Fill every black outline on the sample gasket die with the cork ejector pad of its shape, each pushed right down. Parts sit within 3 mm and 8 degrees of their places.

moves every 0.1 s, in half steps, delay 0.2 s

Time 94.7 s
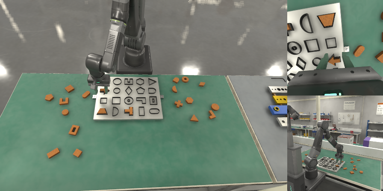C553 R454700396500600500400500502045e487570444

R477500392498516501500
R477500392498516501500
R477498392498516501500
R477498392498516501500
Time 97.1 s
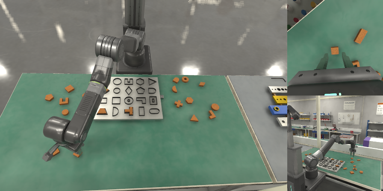C553 R437701314500600500409500542045e475616394

R501534502
R501536502
R501530502
R503520503
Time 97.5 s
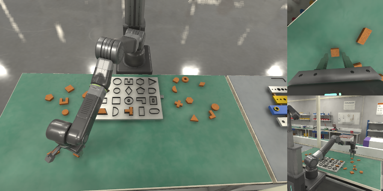C553 R437707314500600501410500543045e475618393

R503510501
R501502502
R501500502
R502498504499500498460
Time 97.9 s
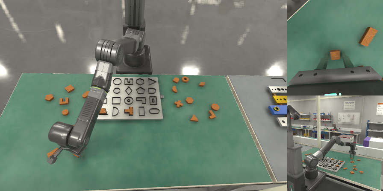C553 R437712314500600500410500543045e475620392

R503498503499500498460
R501498502498500501460
R501498502499500503466
hold
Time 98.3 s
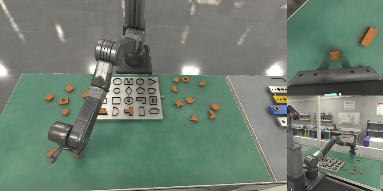C553 R437712314501600500410500543034e475620392

R503498501500500500500
hold
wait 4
R502484504
R502470510
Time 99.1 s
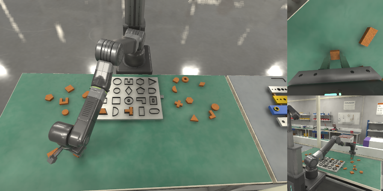C553 R437712314500600500410500543029e475620392

R510452531500494500500
R517444556500490500500
R525450583500484500500
R531470602500482500500
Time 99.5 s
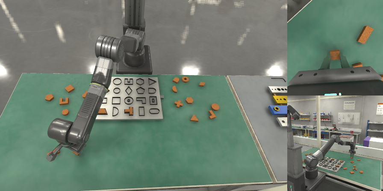C553 R438706317500600500409500541029e476614395

R533486610502480499500
R534494612502480499500
R532498613502480499500
R532498613500478500500
